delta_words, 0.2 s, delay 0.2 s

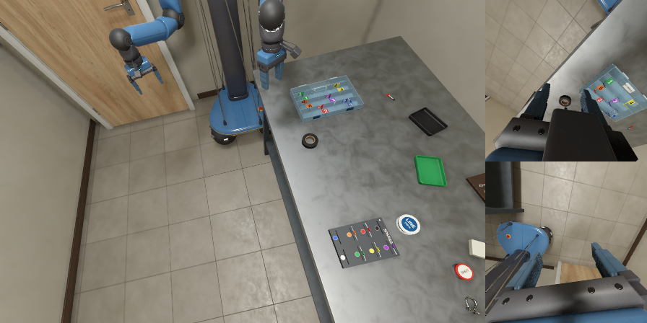R -499 696 755, 0 100 0, -84 0 -55, 94. L 46 602 628, 1 99 -13, 73 8 68, 61. Base. Camera 817, -9 89 44, 99 10 0

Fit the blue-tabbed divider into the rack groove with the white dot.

R right 0 L right 94 down 20 away 6 tipnear 7 ccw 38 tipleft 5 close 16 B500500500
